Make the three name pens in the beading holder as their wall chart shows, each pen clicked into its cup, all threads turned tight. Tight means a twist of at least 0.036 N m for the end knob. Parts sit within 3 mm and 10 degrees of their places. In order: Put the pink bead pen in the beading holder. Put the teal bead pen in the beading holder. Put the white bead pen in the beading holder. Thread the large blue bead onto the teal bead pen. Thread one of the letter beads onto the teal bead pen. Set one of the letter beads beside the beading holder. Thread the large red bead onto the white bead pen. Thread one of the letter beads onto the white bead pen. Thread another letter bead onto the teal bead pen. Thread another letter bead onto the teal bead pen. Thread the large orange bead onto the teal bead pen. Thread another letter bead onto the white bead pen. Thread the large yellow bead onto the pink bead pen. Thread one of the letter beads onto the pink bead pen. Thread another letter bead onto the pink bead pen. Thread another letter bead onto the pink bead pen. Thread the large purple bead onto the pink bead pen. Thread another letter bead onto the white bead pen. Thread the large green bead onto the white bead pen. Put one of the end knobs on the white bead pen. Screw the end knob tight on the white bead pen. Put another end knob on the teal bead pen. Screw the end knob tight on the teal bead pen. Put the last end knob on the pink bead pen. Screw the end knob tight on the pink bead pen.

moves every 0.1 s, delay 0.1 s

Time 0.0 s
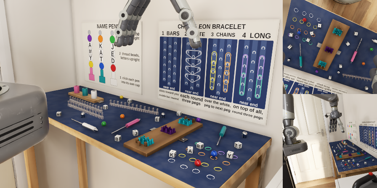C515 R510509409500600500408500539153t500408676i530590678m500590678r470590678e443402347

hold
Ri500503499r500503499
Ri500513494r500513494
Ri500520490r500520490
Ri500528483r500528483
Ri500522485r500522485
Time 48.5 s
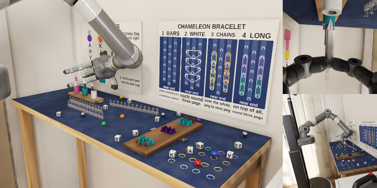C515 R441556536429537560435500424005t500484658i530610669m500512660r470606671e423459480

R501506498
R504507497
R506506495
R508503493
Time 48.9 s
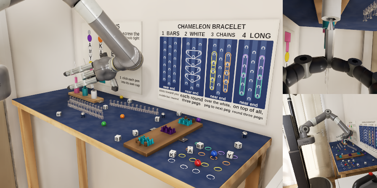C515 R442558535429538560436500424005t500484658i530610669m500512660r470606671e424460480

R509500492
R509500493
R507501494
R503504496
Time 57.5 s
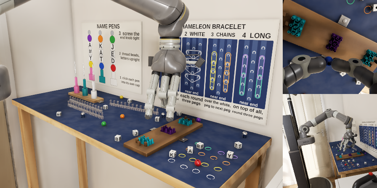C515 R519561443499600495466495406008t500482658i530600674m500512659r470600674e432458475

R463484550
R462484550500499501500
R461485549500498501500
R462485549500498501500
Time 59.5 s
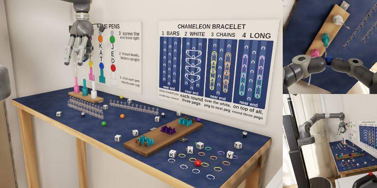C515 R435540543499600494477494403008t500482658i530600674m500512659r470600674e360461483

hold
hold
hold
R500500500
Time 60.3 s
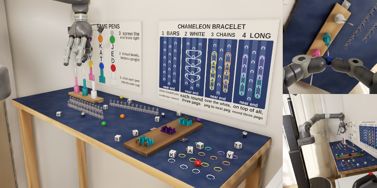C515 R434540544503600491477492403008t500482658i530600674m500512659r470600674e359463483

R500501500497500496500
R502502499
R500506499
R499514500
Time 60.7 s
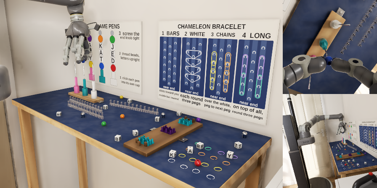C515 R434541544512598484476487404008t500482658i530600674m500512659r470600674e357467484

R500522500
R501531500
R500536500t500504498m500496499
R500531500
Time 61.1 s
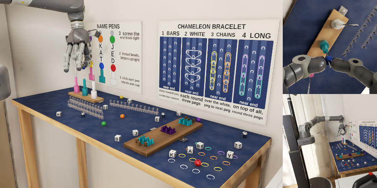C515 R434550544512598484476487404008t500482658i530600674m500512659r470600674e356472485

R500522500
R500511499
hold
hold
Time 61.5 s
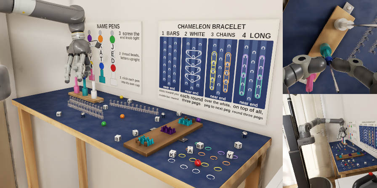C515 R434560544512598484476487404008t500482658i530600674m500513660r470600674e356477487

R500502500t500502499m500498499
Rt500501500m500499500
Rt500498500m500501500
Rt500497500m500503500
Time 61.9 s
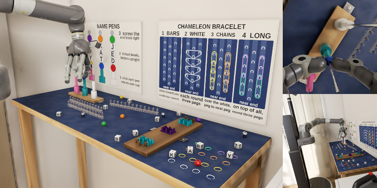C515 R434560544512598484476488404008t500482657i530600674m500513660r470600674e355477486

R500497499t500495500m500505500e499501500
R500491499t500493500i500507496m500508500r500507496e499497499
R500488500t500496500i500515491r500514492e500495499
R500489500t500498500i500518488m500504500r500519488
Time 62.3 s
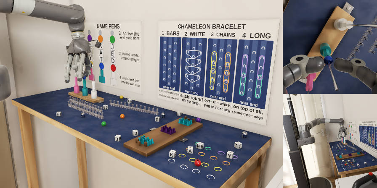C515 R434559544512598484476487404017t500478657i530601673m500518660r470601673e355477486

R500493500i500515490r500516489
Ri500510492r500511492
Ri500506495r500506495
Ri500504497
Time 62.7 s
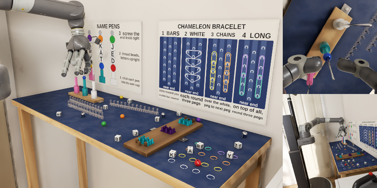C515 R433556544512598484476488404023t500476657i530621660m500521660r470621660e355475486

Rr500502498
Re505488499
Re509476496
Re512472495
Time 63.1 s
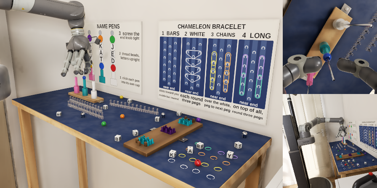C515 R433556544512598484476487404023t500476657i530625657m500521660r470622659e356473486

Re514473495
Re516474495
Re517476495
Re517478495
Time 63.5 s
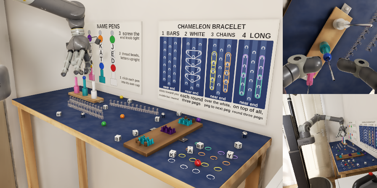C515 R434556544512598484476487404023t500476657i530625657m500521660r470622659e362461484

R500500500500500500500e518479494
Re519480494
Re519482494
Re520483494
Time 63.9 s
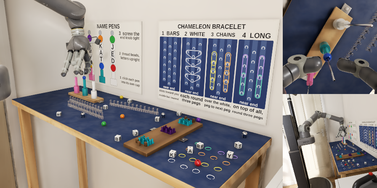C515 R433556544512598484476487404023t500476657i530625657m500521660r470622659e370452481

Re520485494
Re520486494
Re521487494
Re521489494
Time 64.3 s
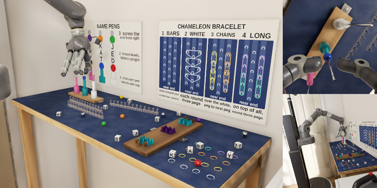C515 R434556544512598484476487404023t500476657i530625657m500521660r470622659e379445479

Re521490494
Re521491494
Re522493494
Re521494494
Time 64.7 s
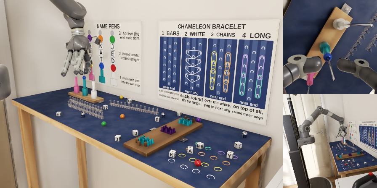C515 R433556544512598484476487404023t500476657i530625657m500521660r470622659e388441476

hold
Re507498498
hold
hold
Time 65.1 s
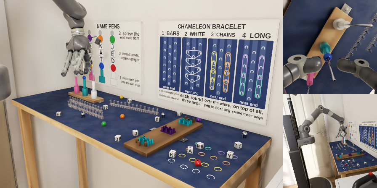C515 R433556544512598484476487404023t500476657i530625657m500521660r470622659e394439475

hold
R503492496m500501500
R509483492
R518473484
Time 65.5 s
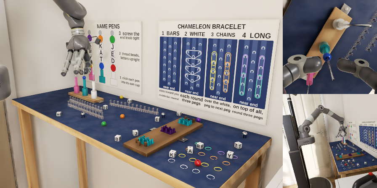C515 R434555543512598484476487404023t500476657i530624657m500522660r470622659e395438474

R525466475
R532464467
R536467461
R538475457499496500500
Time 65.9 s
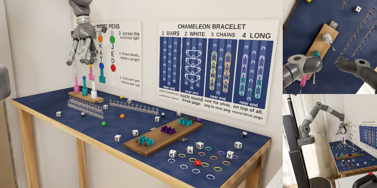C515 R445541533512598485476488404024t500476657i530624657m500522660r470622659e398428464

R538481454499491500500r500503497
R539487451499482500500
R540493450499473500500
R540498449500466500500
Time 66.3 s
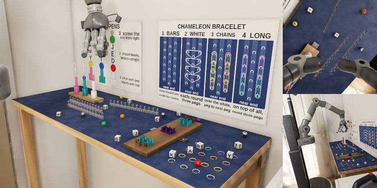C515 R462532513514598487491488401024t500476657i530624657m500522660r470622659e403418451

R539502450500461500500
R537505453499462500500r500504496
R534507457499464500500
R532509461500467500500
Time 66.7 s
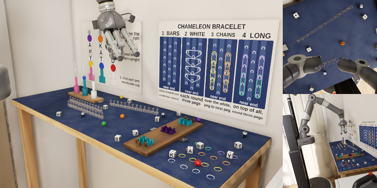C515 R480532492519598496545488412024t500476657i530624657m500522660r470622659e409411436

R530509463500470500500
R529510465500471500500
R528511467500471500500
R529512468499471501500
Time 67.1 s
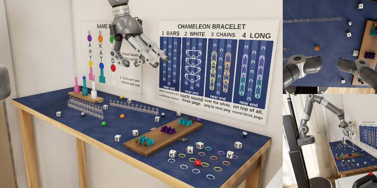C515 R494537476518598505582488444024t500476657i530624657m500522660r470622659e417410427

R529512468499471501500
R531514468498470502500
R532516466497469502500
R534517466496467502500e538516483
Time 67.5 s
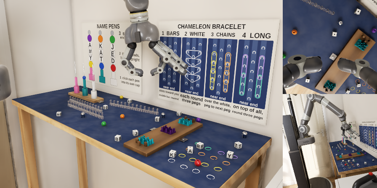C515 R507543462513599510598489486024t500476657i530624657m500522660r470622659e429413421

R538519464495464501500
R541522462495461501500
R543525462495459500500
R544526462495459499500
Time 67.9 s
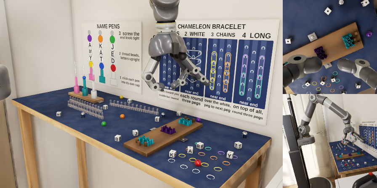C515 R524551446505600507591493541024t500476657i530624657m500522660r470622659e447422414

R545527463497459498500
R546528464499458499500
R546528466500459499500
R546528470500461499500
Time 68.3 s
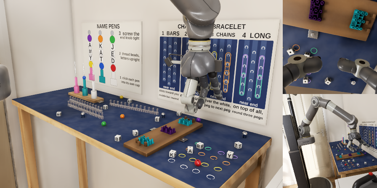C515 R544563430502600505548495588024t500476657i530624657m500522660r470622659e465438404

R544527474500463498500
R540526478500466498500
R530520484500475499500
R518513491500485499500
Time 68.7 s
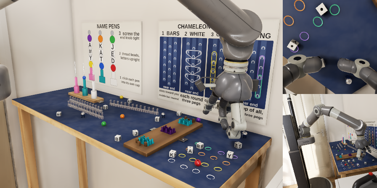C515 R563575418499600505492494600024t500476657i530624657m500522660r470622659e479460395

R508505498500493499500
R502501500500498499500
hold
hold
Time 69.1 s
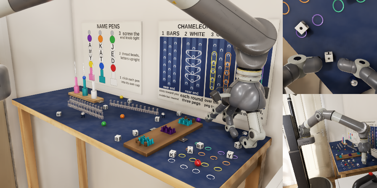C515 R568579415498600506478494597024t500476657i530624657m500522660r470622659e482468395

hold
hold
R500506501t500505500m500495500r500503498
R500512502499499500500
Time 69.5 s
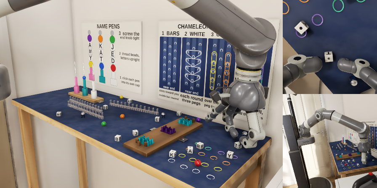C515 R568579416499600506478494597024t500476657i530624657m500522660r470622659e481468395

R499511501m500495500
R499506500t500503500m500495500
R500502499t500503500m500495500
Rm500495500
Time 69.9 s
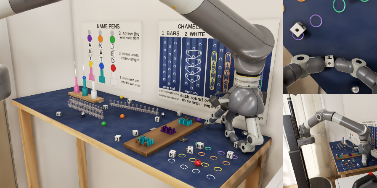C515 R568583416499600505477495597014t500480658i530624657m500517660r470624657e482470395

Rt500499500m500499499r500500501
Rt500500499i500496503m500498498r500495505
Rt500502499i500494505m500496498r500493506
Ri500493506
